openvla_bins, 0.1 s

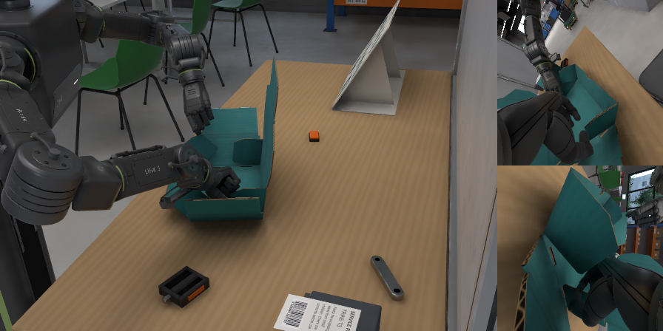R -25 85 1154, 68 67 30, -2 -38 92, 0, tips 18 31 90, 16 42 91, 6 38 51, -9 36 47, -18 35 42. L -117 -86 1335, 28 80 54, -1 -56 83, 11, tips 14 -23 90, 14 -56 92, 5 -36 63, -8 -34 56, -18 -32 50. Base. Camera 664, -4 -88 -48

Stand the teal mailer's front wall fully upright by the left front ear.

128 128 128 128 128 128 0 128 128 128 128 128 128 128 128 128 128 128 128 128 128 128 129 134 130 128 130 129 34 128 128 128 128 128 128 128 128 128 128 128 128 128 128 128 128 128 128
